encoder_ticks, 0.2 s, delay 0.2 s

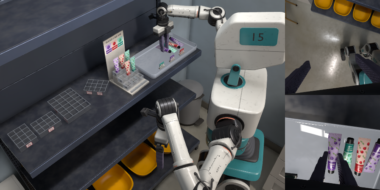R joints 125 53 -127 68 -66 96 35, 499 -445 1029, -8 4 -100, -45 -89 0, 26. L joints 139 79 -98 127 -56 115 -124, 270 331 1106, 0 0 -100, 0 -100 0, 128. Torso joints 341. Base. Camera 93 974 2079, 27 -66 -70, -94 -33 -4
3474,2650,608,2816,1299,3136,2449,26,3631,2941,937,3490,1414,3361,633,128,341,0,0,2048

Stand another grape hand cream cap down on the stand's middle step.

3582,2669,637,3050,1218,3067,2653,17,3631,2942,937,3490,1413,3361,632,128,341,0,0,2048
